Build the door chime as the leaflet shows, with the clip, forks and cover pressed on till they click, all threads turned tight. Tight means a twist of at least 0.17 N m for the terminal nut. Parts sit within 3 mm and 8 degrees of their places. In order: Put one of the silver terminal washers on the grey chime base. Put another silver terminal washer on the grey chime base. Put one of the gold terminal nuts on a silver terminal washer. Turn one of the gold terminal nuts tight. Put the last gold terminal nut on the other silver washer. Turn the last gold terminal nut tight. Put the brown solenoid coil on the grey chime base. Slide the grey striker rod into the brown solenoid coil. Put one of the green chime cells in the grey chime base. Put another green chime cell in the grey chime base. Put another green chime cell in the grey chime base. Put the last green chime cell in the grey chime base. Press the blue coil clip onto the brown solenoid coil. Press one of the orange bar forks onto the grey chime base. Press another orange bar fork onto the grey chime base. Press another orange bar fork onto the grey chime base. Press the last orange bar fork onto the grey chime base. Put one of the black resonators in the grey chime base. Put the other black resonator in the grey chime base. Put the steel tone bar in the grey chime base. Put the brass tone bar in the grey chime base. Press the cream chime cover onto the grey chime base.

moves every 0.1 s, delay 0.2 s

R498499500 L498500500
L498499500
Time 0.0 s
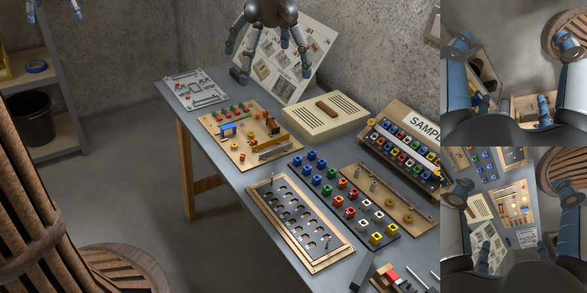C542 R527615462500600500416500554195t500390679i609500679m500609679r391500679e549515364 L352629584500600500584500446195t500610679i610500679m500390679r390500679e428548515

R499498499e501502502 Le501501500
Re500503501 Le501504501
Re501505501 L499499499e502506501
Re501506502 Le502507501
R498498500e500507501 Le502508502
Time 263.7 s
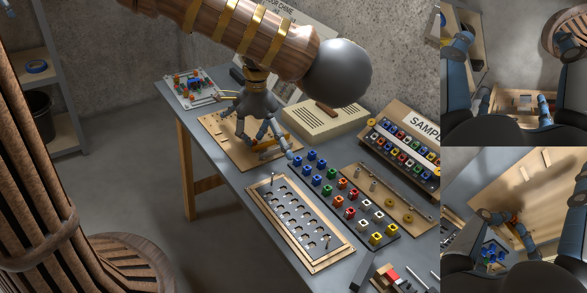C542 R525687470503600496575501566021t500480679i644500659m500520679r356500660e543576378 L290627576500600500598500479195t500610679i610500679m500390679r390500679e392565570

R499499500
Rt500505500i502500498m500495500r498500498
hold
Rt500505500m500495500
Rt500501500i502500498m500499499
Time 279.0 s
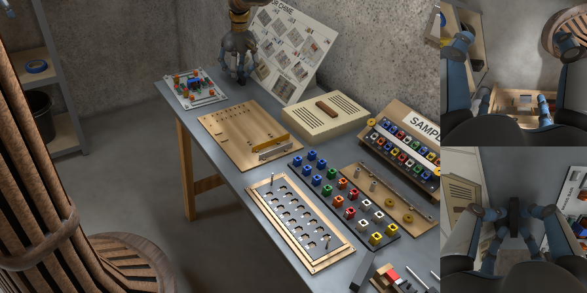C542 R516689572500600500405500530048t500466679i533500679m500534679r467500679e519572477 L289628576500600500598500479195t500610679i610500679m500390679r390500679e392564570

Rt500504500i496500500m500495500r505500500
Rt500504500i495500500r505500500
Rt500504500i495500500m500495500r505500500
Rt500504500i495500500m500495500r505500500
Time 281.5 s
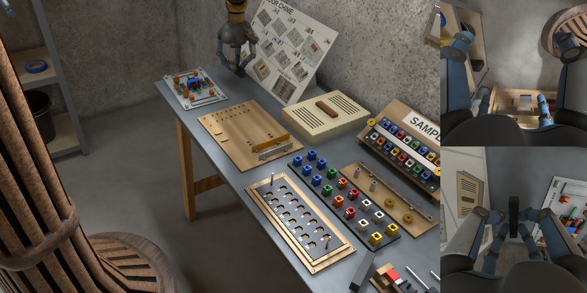C542 R511677567500600501401500513028t500476678i523501678m501523678r477498678e527564471 L289628576500600500598500479195t500610679i610500679m500390679r390500679e392564570

R468500458499451501500i489493494m494489495r512506494e511491488
R468501459499451501500e509491490
R468506459499454500500e506496492
R470511460499459500500e503498496
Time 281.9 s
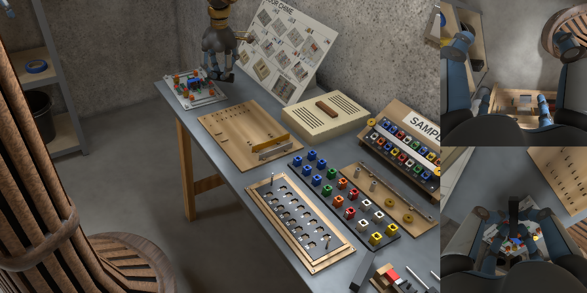C542 R497676549501600500417501444028t500476678i523501678m502523678r477498678e535558463 L289628576500600500598500479195t500610679i610500679m500390679r390500679e392565570

R479517473499472501500e499504500
R491519488499486501500i489492494m493489494r512507493e495510504
R498513496500494501500
hold
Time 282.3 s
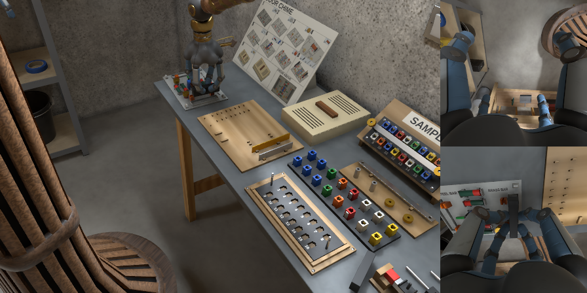C542 R484681534501600500463501407028t500476678i523501678m501523678r477499678e537557461 L289628576500600500598500479195t500610679i610500679m500390679r390500679e392565570

R500499499
R499499499500501500500
hold
Rm492489495
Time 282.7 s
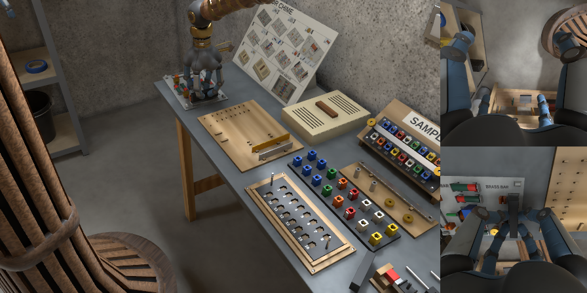C542 R484684533500600500468500405028t500476678i523501678m501523678r477499678e536559461 L289628576500600500598500479195t500610679i610500679m500390679r390500679e392565570

R501501499500501500500
R500503499500502499500
R500506499
R500508499
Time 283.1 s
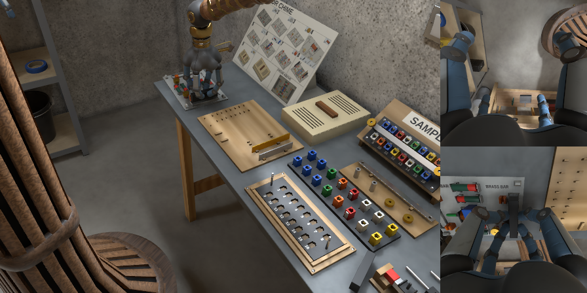C542 R484684533500600500467500406028t500476678i523501677m501523678r477499678e536559461 L289628576500600500598500479195t500610679i610500679m500390679r390500679e392565570

R500505498t501509495i489491494m491489494r512508494
R500501498
hold
hold
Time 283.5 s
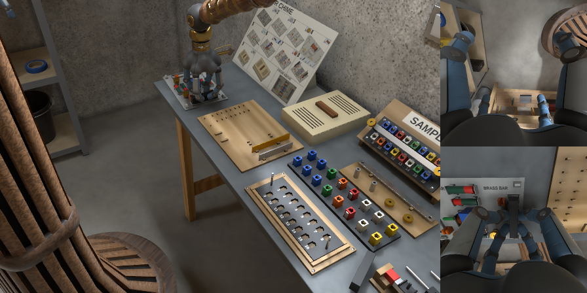C542 R484687533501600500466500406028t500476678i523501677m501523678r477499678e535561462 L289628576500600500598500479195t500610679i610500679m500390679r390500679e392565570

R500500499t501510495i487491493m491487493r514508493
R500501499t501508496i490496495m493490494r511504494
Rt500503499i497498499m498496499r504502499
Rt500499500i501500500m500501500r499500500
Rt500498500i501499500m500501500r498500500
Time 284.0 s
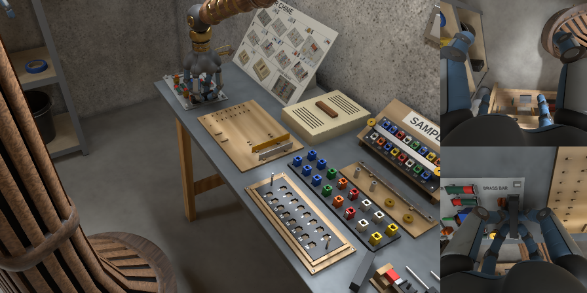C542 R484688533501600500466500406028t500476678i523501677m501523678r477499678e535561462 L289628576500600500598500479195t500610679i610500679m500390679r390500679e392565570

Rt500498500i502499500m499502500r498501500
Rt500498500i502499500m499503500r497501500
Rt500496500i504499500m499504500r496501500
hold
Rt500499500m499503500r497500500
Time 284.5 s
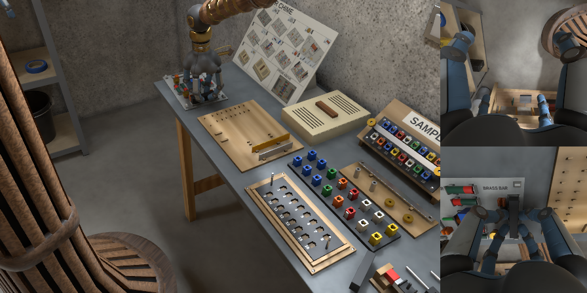C542 R484688533501600500466500406033t500473678i526501678m502526678r475498678e535561462 L289628576500600500598500479195t500610679i610500679m500390679r390500679e392565570

Rt500499500i502499500m499503500r497501500
R500498499t500499501i502499501m499503501r497501501
R500493499i502500501
R501486498t500499501i502500501
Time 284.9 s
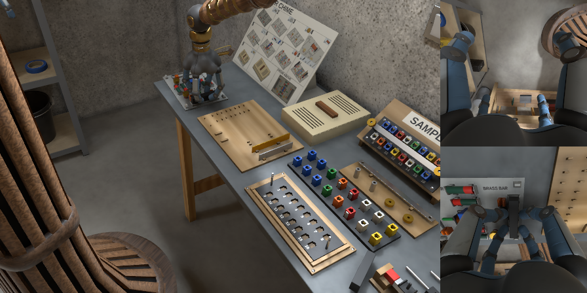C542 R484688533501600500466500406040t500470678i529501678m501529678r471499678e535561462 L289628576500600500598500479195t500610679i610500679m500390679r390500679e392565570

R503473494500502500500
R506462488500505500500t500498500i503500500m500503500r497501500e513475488
R515464472501510501500t500498500e521474472
R525474456500514501500r498500500
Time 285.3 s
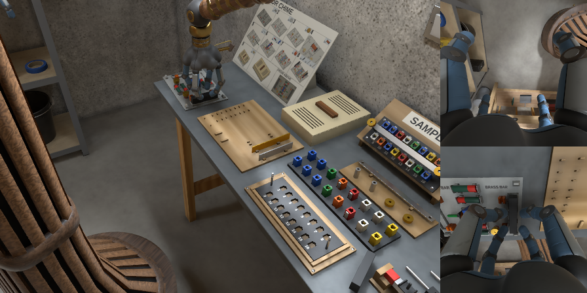C542 R484681532501600500465501406043t500469679i531500679m500531679r469499679e537558460 L289628576500600500598500479195t500610679i610500679m500390679r390500679e392565570

R531487446500518501500t500499500
R533496443500520501500
R533500443501522501500e519498436
R532500443501523501500e514497436
